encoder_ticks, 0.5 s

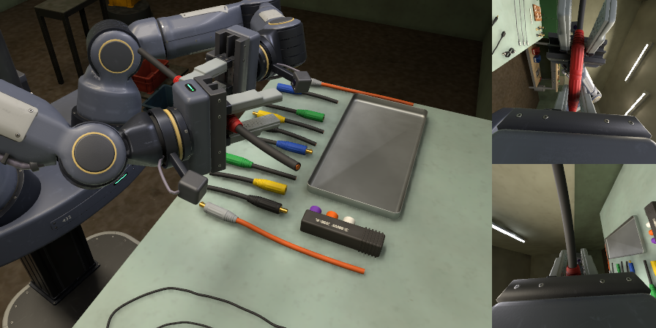R joints -7 27 10 103 100 41 -49, 541 55 326, 45 89 -5, 0 -5 -100, 27. L joints 53 70 95 103 -2 45 19, 434 26 329, -7 -100 7, 2 7 100, 20. Torso joints 478. Camera 776 -342 640, -42 62 -66, 82 57 1
1972,2356,2162,3223,3183,2512,1492,27,2646,2844,3125,3224,2025,2555,2259,20,478

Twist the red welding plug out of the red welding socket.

2004,2367,2162,3219,3142,2592,1507,31,2646,2845,3126,3225,2025,2554,2259,0,478
